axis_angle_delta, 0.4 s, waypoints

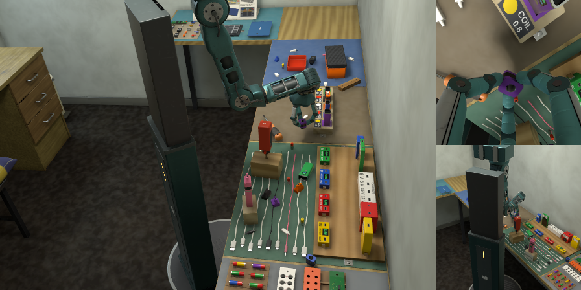R 417 15 84, 0 0 -100, -16 -99 0, 23, tips 0 -17 151, 18 11 151, -18 11 152. Base. Camera -352 -1287 1148, 23 76 -61, 92 -37 -10

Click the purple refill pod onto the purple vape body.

position: 7.9 0.2 5.7; rotation: 0.00 0.01 -1.00 16.4; gripper: 0.9; thumb: 0.0 1.2 -0.6; index: -1.7 -1.1 -0.9; middle: 1.8 -1.1 -1.0
base: 0.0 0.0 0.0
